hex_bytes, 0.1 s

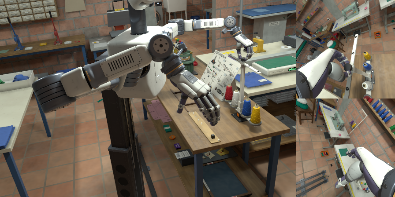R 105 414 717, 0 100 -1, 83 0 -56, 96, tips 15 -12 123, 21 106 124, 4 106 125, -13 107 122, -28 104 102. L 516 562 1590, -1 100 0, -73 0 69, 20, tips 15 -28 124, 23 -64 125, 6 -62 125, -10 -41 57, -21 -41 52. Base. Camera 976, -4 44 90, 100 10 0

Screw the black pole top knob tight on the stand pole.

8008008008008008000008008008008008008008008008008008008008008008007FD7F18038068008EAF0E800800800800800800800800800800800800800800800800800800
